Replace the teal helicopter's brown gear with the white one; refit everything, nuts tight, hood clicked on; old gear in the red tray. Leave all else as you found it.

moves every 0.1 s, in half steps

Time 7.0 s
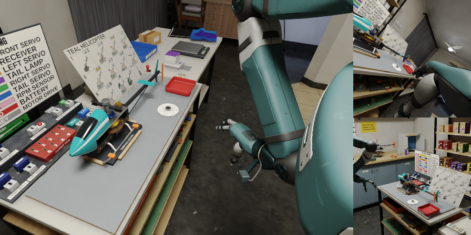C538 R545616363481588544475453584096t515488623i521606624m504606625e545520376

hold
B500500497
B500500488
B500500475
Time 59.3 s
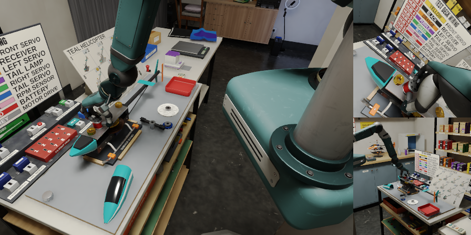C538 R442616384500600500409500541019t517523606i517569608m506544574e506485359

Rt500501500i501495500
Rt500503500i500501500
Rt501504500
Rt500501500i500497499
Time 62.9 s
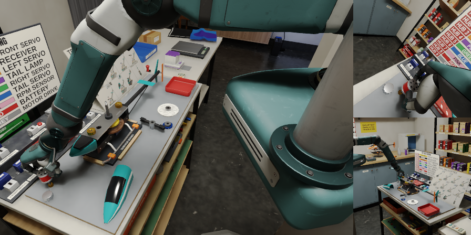C538 R410635346500600500401500514016t517525607i517568608m506544563e493513338

R500494500t499494500i499505500
R500480500t498485506i498517506m500500505
R502464501t499485514i498521517m500500506
R510444507500502500500t499486515i499513514m500501507
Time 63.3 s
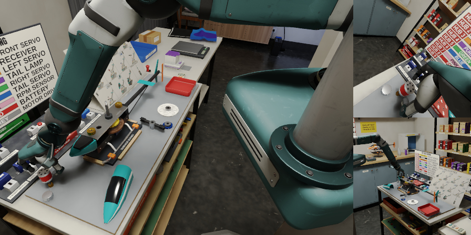C538 R411630346500600500401500514042t516509617i515589622m506544568e494509338

R519426515i500506507m500500506
R536418529500506500500t501498504
R553420543500510500500t501499502i500501501m500500503
R567428555500512500500
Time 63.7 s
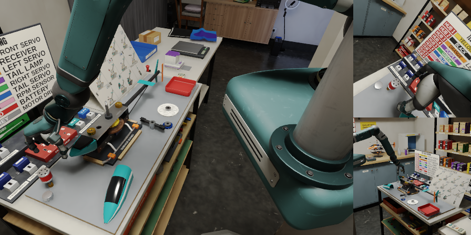C538 R419614353499600500402499519048t517504625i515591625m506544574e497492341

R575440561499512497500t498499500i500499500
R579452566499514497500
R580460567499516497500
R577472565498516499500
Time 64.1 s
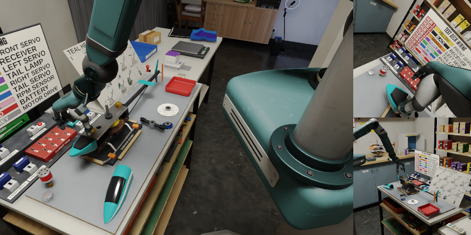C538 R435604366500600500404500529048t515504624i515590625m506544574e505477347

R569486559500514500500
R548514543501510498500
R529542525
R511560512501502498500
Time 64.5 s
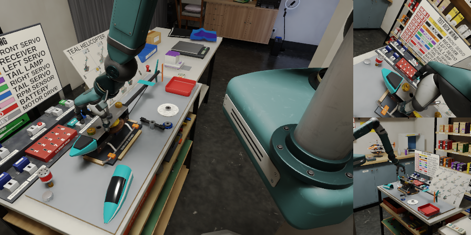C538 R443608373500600500406500535048t515503624i515590625m506544574e508475353

R505560506500502500500
R517540497
R526514491
R520500482500498500500
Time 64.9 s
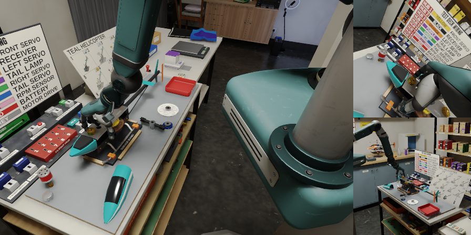C538 R446615372500600500406499535052t515503624i514597624m506544574e505481354

R510500475500496500500
R510502475i501491502
R515502479501496498500i501489502
R521500487499498497500i501487502
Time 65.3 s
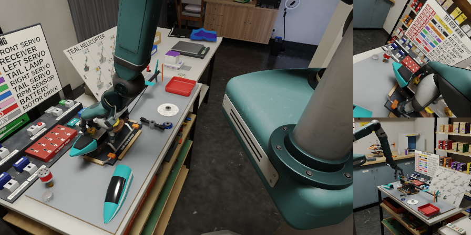C538 R447615368500600501405499532051t515504624i516596625m506544574e505480352

R523500499i500486501
R521500512500504500500i499488500
R519500522500506500500i498493500
R513500531500508500500i497498500
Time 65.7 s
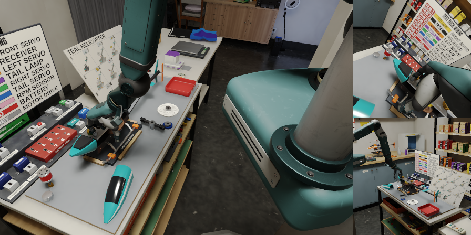C538 R451615370500600500406500534044t515504624i517581626m506544574e506479353

R508500534500508500500i497503500
R499500530500506500500i497506500
R491500523500504500500i498508500
R485498512i499508499
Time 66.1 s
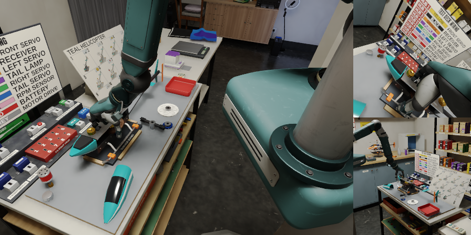C538 R451615375500600500407500538047t515504624i513586626m506544574e507480356

R483498500500500500500i500506499
R482500488500496500500i501503500
R482500480500494500500i502503500
R489500480i504502500
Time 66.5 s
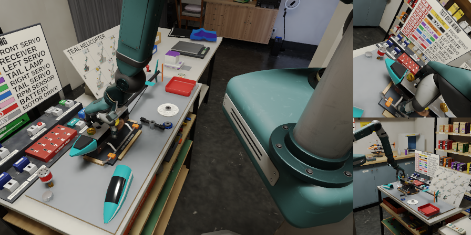C538 R447615374500600500407500536051t515503624i512594624m506544574e506481355

R496500485i505498501
Ri505495501
Ri504492501
Ri503491501
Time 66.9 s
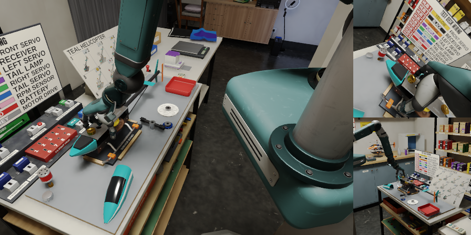C538 R447615373500600500407500536052t515503624i515597624m506544574e506481354

R502500489i502490502
R502500482500496500500i502489502
R502500472500494500500i502487502
R507500471i502486502
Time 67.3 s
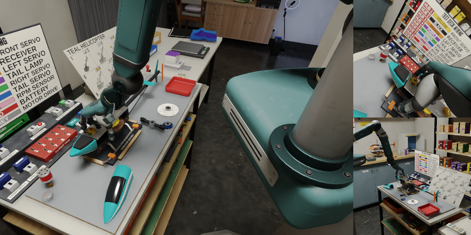C538 R446615370499600500406499534051t515503624i517595625m506544574e505481353

R515502474499496497500i501485501
R522502486i500486501
R521500497500500500500
R518500510500504500500i499496500
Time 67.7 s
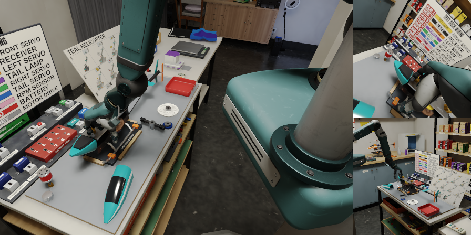C538 R450615368500600500406500533044t515503624i518581626m506544574e505480352

R515500517500504500500i498505499
R512500525500506500500i498509499
R507500532500506500500i497511499
R499500530500506500500i497513499
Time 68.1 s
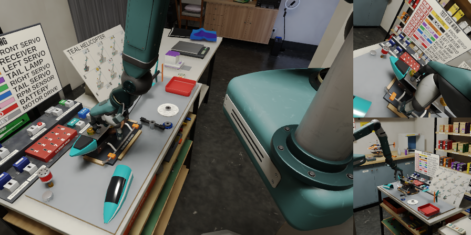C538 R452615373500600500407500537045t515504624i516582626m506544574e506479355

R490500525500504500500i497514499
R483500515i498513499
R479500503500498500500i500510499
R482500488500496500500i501499500
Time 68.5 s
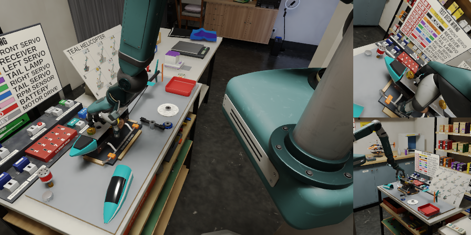C538 R449615375500600500407500537052t515503624i513597625m506544574e506480356

R483498479500494500500i501495500
R489500473500494500500i502493501
R497500469500494500500i503492501
R506500470i504490502
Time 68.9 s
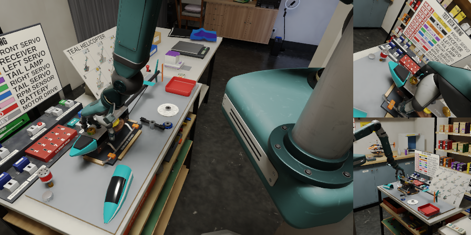C538 R446615371500600500406500534052t515503624i514598624m506544574e505480353

R512502475500496500500i503487502
R520502485i501486502
R522500496500500500500i500487501
R522500510498504499500i499490500
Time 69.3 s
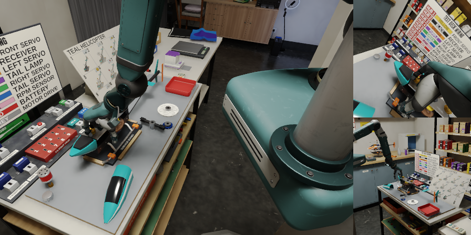C538 R449615368500600500406499533046t515503624i518586626m506544574e505480352

R518500520498506499500i498495500
R514500529500506500500i498499500
R511502534500506500500i497503500
R502502533500506500500i497507500
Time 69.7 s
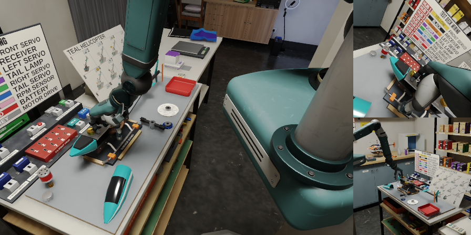C538 R452615373500600500407500537043t515503624i516580626m506544574e506479355

R492500526i497509499
R485500514i498510499
R482500502i499509499
R482500488500498500500i500506499
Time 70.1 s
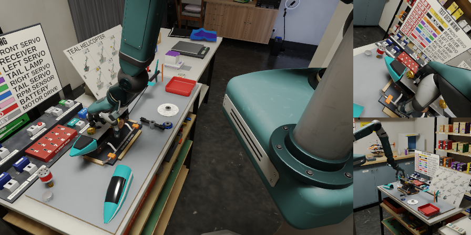C538 R449615375500600500407500538049t515504624i513591625m506544574e506480356

R483498479500494500500
R488500472500494500500i503502500
R494500467500494500500i504498501
R504500469500494500500i505494502
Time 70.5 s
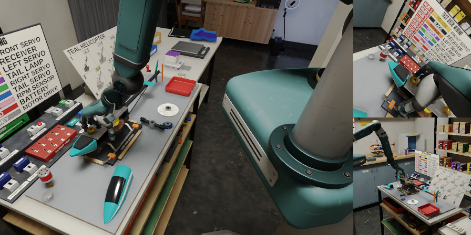C538 R446615370499600500406500534053t515503624i514599624m506544574e505481354

R512500475i504491502
R517500485i502489502
R521500495i500488502
R522500507501502498500i499489501
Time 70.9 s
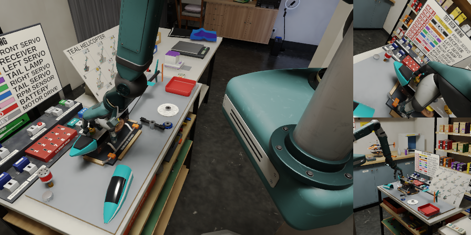C538 R449615368500600500406500533049t515503624i518592626m506544574e505480352

R521502519500504500500i499491501
R516502530500508500500
R513502541498510499500i496496500
R505502542i495502500
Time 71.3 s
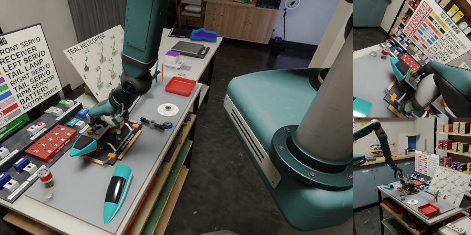C538 R452615372500600500407500537043t515503624i518579626m506544574e506479354

R495502533i496508499
R485502514i495510499
R482500502i496510499
R481500489500496500500i498508499
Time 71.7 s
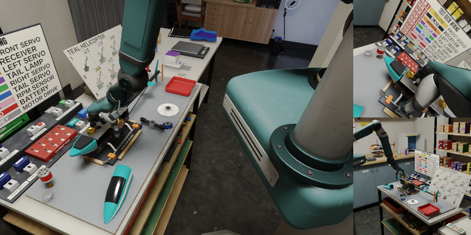C538 R449615375500600500407500538048t515504624i512589625m506544574e506480356

R484500482500494500500i501505499
R489500480
Ri503499500
Ri504496501
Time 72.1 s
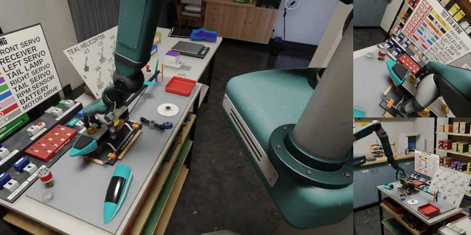C538 R447615373500600500407500536052t515503624i512597624m506544574e506481354

Ri504494502
Ri504492502
Ri503490502
Ri503489502
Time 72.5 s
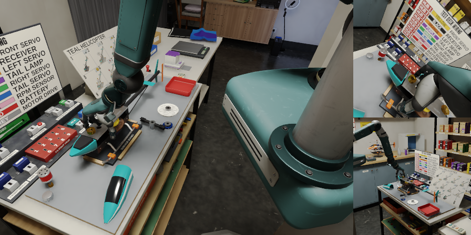C538 R446615373500600500407500536052t515503624i514597624m506544574e506481354

Ri503488501
Ri503487501
Ri502487501
Ri502486501
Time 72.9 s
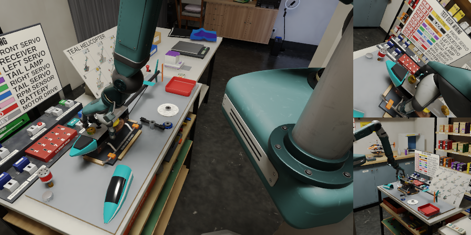C538 R446615373500600500407500536051t515503624i515595625m506544574e506481354

R505500482500496500500i502485501
R505500472500494500500i502484501
R510502468i502483501
R518502474499496497500i501483501
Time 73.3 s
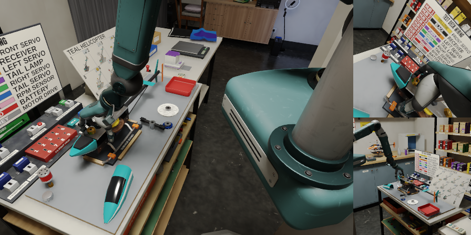C538 R446615369499600500406499533048t515503624i518589625m506544574e505480353

R523502487i499485501
R522500500500500500500
R518500510500504500500i498503500
R516500516500506500500i498510500
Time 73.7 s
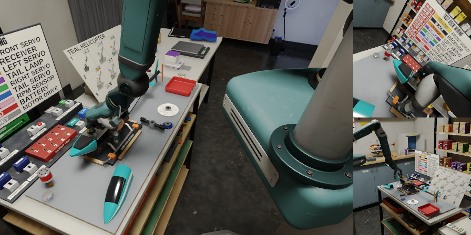C538 R450615369500600500406500534043t515503624i516579626m506544574e506479353

R512500525500506500500i499511499
R507500532500506500500i498512499
R497500532500506500500i498513499
R489500527i498514498
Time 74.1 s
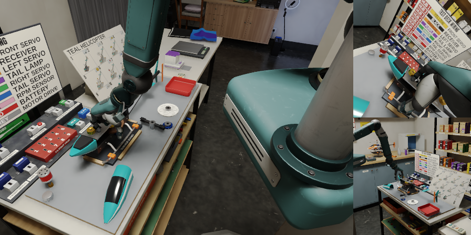C538 R452615374500600500407500538046t515504624i515585626m506544574e507479355

R481500514i499514498
R479500503500498500500i500511498
R482500488500496500500i501503500
R485498480500494500500i501498501
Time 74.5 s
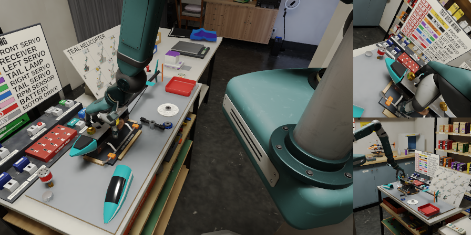C538 R448615374500600500407500536053t515503624i514599624m506544574e506480355

R489500473500494500500i501494501
R496500471500494500500i502491501
R505500472i502490502
R511500476500496500500i502488502
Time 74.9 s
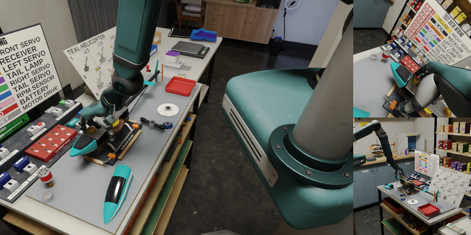C538 R447615369500600500406500533053t515503624i516598624m506544574e505480353

R519502486i501487502
R521502497500500500500i500487501
R522500510498504499500i499489501
R520500521498506499500
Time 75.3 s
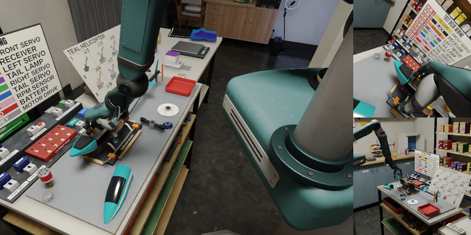C538 R450615368500600500406500533045t515503624i518584626m506544574e505479352

R516500530500508500500
R510500536500508500500i497502500
R501500534i496506499
R491502528500504500500i497509499
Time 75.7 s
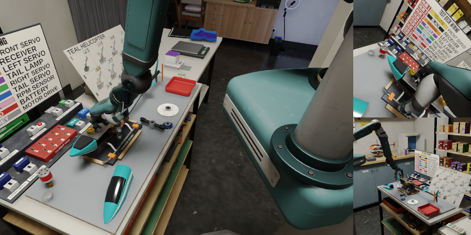C538 R451615374500600500407500537045t515503624i514582626m506544574e507479355

R485502514i498510499
R484500502500500500500i499508499
R483498489500496500500i500505499
R483498479500494500500i501503500
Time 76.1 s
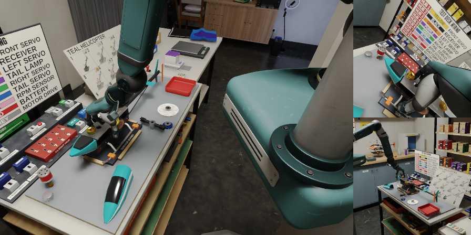C538 R448615374500600500407500536051t515503624i512594624m506544574e506480355

R488500472500494500500i503500501
R497502469500494500500i503496501
R506502473i503493501
R515500479498496499500i502491501
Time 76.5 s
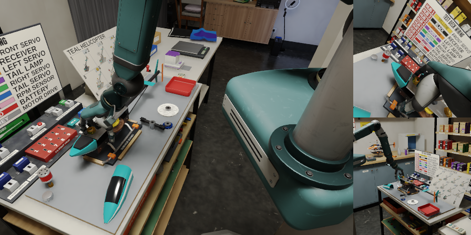C538 R447615369500600500406500533052t515503624i517596624m506544574e505480353

R517500490i500491501
R519500501500502500500i499492501
R519500511500504500500i498495501
R518500520500506500500
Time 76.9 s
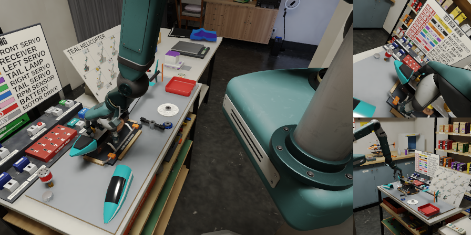C538 R450615368500600500406500534046t515503624i517584626m506544574e506479352

R513500531500506500500i497501500
R507500536500508500500i497505499
R499502533i497509499
R489502527498504499500i498511499
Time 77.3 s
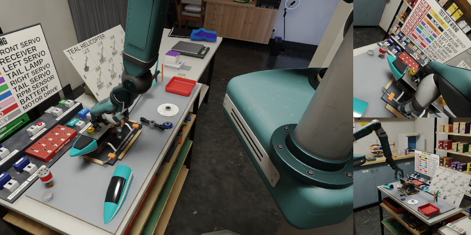C538 R452615374500600500407500537047t515503624i513587626m506544574e507479355

R472500517i500509499
R456498508500498500500
R444500503500496500500i501500500
R447500500500496500500i501498500
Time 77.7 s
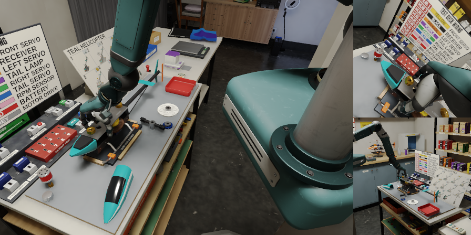C538 R442615376500600500407500537050t515503624i514592625m506544574e505482355

R464498500
R487498498
R498500499
hold
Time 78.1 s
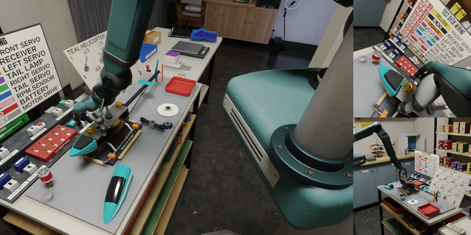C538 R439615376500600500407500536049t515503624i515591625m506544574e504484355

Rt501501499i501497497
Rt501505493i501494493
R500502500i500495492
Rt500503493i500496492
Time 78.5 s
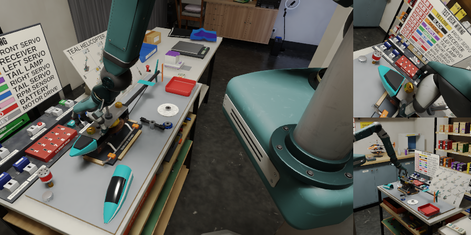C538 R439615376500600500407500536040t516509618i515584617m506544574e504484355

R500504500t500505491i500496492
R500504500t500505491i501496492
R500506500t500505492i501496494
R500506500t500505495i500496497
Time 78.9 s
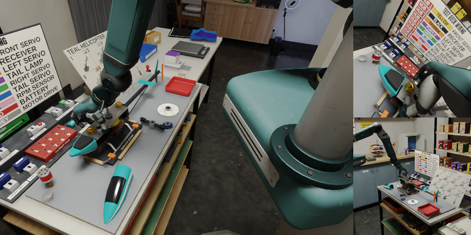C538 R439616376500600500407500536031t516515608i516578608m506544574e504485355

R500508500t500505497i500495499
R501508498t500504499i500495500
R501506498t501505500i501495500
Ri501495500
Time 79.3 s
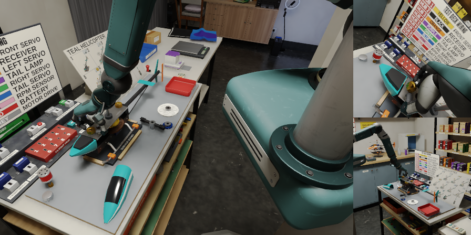C538 R439618375500600500407500536022t516521606i517572607m506544574e503486355

Ri501495500
R502500501t500502500i500495500
Ri500495500
Rt500503500i500495500
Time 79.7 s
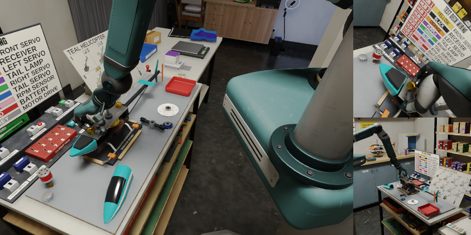C538 R439618376500600500407500536016t517523606i517566608m506544574e503486355

Rt501504500i501495500
Rt501504500i500501500
Rt501504500
Rt500500499i500498499
